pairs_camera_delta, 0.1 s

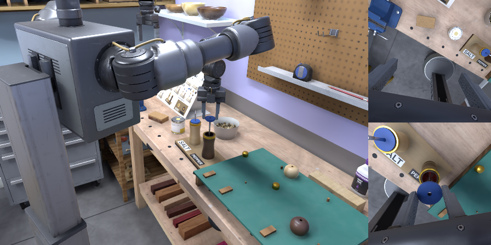R 109 -27 1161, -1 89 45, 99 7 -12, 42. L -172 -395 1339, -1 89 45, 72 32 -61, 110. Base. Camera 725, 1 -89 -45

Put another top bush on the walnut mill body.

R: position x=+0 y=+1 z=+1 rotation rx=+0.0 ry=+0.1 rz=+0.0 grip=-10 | L: position x=+0 y=+0 z=+1 | base forward=+0 left=+0 turn_left=+0.0
